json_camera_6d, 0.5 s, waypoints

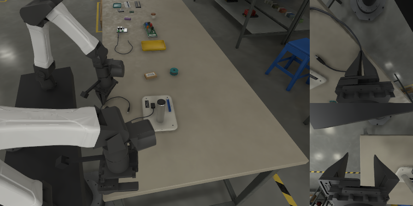R -141 223 565, -3 71 70, -9 -70 71, 75. L -250 0 935, -2 70 72, -92 -29 25, 3. Camera 694, 2 -69 -72
{"right": {"position": [-0.141, 0.223, 0.565], "rotation": [-0.996, 0.042, -0.080, -0.087, -0.699, 0.710], "gripper": 0.075}, "left": {"position": [-0.250, 0.000, 0.935], "rotation": [-0.387, 0.656, -0.649, -0.922, -0.293, 0.253], "gripper": 0.003}}

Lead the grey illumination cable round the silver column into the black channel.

{"right": {"position": [-0.141, 0.223, 0.565], "rotation": [-0.996, 0.042, -0.081, -0.087, -0.699, 0.710], "gripper": 0.075}, "left": {"position": [-0.244, -0.009, 0.920], "rotation": [-0.370, 0.662, -0.652, -0.928, -0.301, 0.221], "gripper": 0.000}}
